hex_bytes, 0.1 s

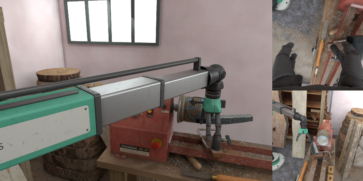R 310 430 801, 0 100 0, 11 0 99, 126, tips 18 -74 147, 18 75 147, -18 74 147, -18 -74 147. Camera 1403, 0 30 95, 100 0 0

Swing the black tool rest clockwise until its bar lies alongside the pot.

8388457FF8027FF8A2000800800800800800800800800800800800800
